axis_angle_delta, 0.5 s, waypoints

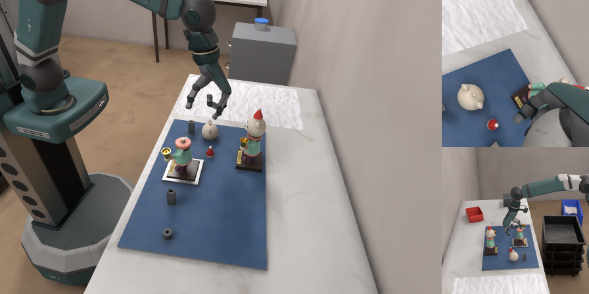R 580 -37 160, -36 -24 -90, 86 29 -42, 41, tips 15 8 124, 15 85 126, 6 43 74. Camera 733 -616 554, -12 74 -66, 97 23 7

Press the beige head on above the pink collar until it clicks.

position: 0.9 6.0 -2.2; rotation: -0.08 0.43 0.90 21.9; thumb: 0.0 0.0 0.0; index: 0.0 0.0 0.0; middle: -0.1 0.0 0.0
